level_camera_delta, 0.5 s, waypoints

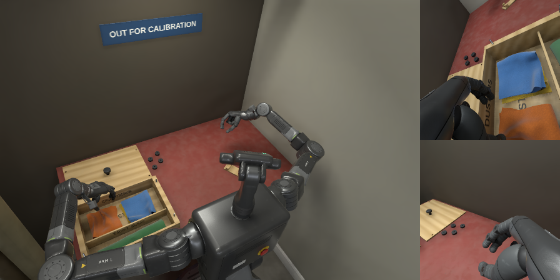R 163 934 1058, -51 76 -40, -70 -9 71, 22, tips 15 28 125, 24 66 125, 6 66 126, -10 41 66, -21 39 60. L -369 1048 653, 0 100 -1, -57 -1 -82, 60, tips 15 -9 124, 24 -84 126, 6 -84 125, -9 -40 66, -21 -39 59. Base. Camera 2026, 6 69 72, 100 -9 0

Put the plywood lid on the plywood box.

R500500500500500500499t500500499i500500500m500500499r500500499l501500499 L506478511501462500501t500500500i500500500m500500500r500500500l500500500 B500500500
